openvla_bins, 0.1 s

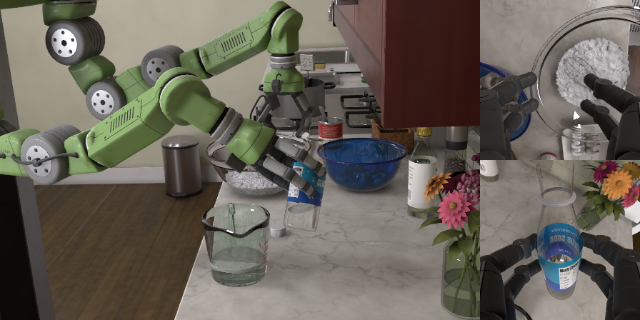R 113 34 1039, 82 55 16, 21 -4 -98, 41, tips 18 -29 146, 18 28 146, -18 29 146, -18 -30 146. L 109 -72 1471, 6 95 31, -95 -4 30, 55, tips 18 36 147, 18 -35 146, -18 -35 147, -18 35 146. Camera 542, -5 -95 -30

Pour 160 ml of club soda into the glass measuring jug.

139 126 143 133 130 125 53 128 128 128 128 128 128 128 128 128 128 128 128 128 128 128 128 128 128 112 128 128 128 128 128 128 128 128 128 128 128 128
